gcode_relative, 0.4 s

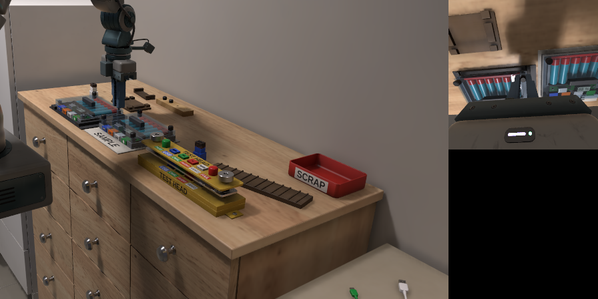R 510 206 949, 0 0 -100, -6 -100 0, 12. Base. Camera -175 -922 1336, 65 67 -36, 74 -67 7

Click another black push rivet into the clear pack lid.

G91 G1 X0.0 Y-0.9 Z-12.6 A0.0 B0.0 C0.0 S0.0
